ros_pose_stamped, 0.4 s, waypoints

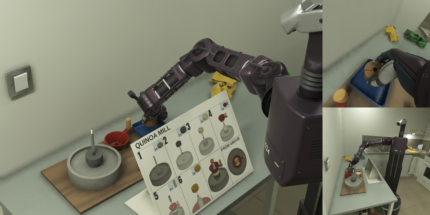R 315 -633 72, 26 -34 -90, -80 -60 0, 51, tips 13 9 104, 17 72 105, 3 73 105, -10 67 102, -23 68 91. Base. Camera 577 884 1175, -16 -81 -57, -98 19 1
pose: {position: {x: 0.3153, y: -0.6330, z: 0.0723}, orientation: {x: 0.872, y: -0.437, z: 0.199, w: 0.097}}
gripper: {position: 0.0507}
thumb: {thumb_x: 0.0126, thumb_y: 0.0093, thumb_z: 0.1044}
index: {index_x: 0.0174, index_y: 0.0725, index_z: 0.1054}
middle: {middle_x: 0.0034, middle_y: 0.0727, middle_z: 0.1050}
ring: {ring_x: -0.0097, ring_y: 0.0671, ring_z: 0.1019}
little: {little_x: -0.0232, little_y: 0.0678, little_z: 0.0913}
base: {forward: 0.0000, left: 0.0000, turn_left: 0.000}

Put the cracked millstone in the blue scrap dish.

pose: {position: {x: 0.3152, y: -0.6332, z: 0.0583}, orientation: {x: 0.872, y: -0.436, z: 0.200, w: 0.100}}
gripper: {position: 0.0358}
thumb: {thumb_x: 0.0132, thumb_y: 0.0324, thumb_z: 0.1004}
index: {index_x: 0.0174, index_y: 0.0589, index_z: 0.1044}
middle: {middle_x: 0.0036, middle_y: 0.0647, middle_z: 0.1041}
ring: {ring_x: -0.0092, ring_y: 0.0643, ring_z: 0.1015}
base: {forward: -0.0001, left: 0.0001, turn_left: 0.000}
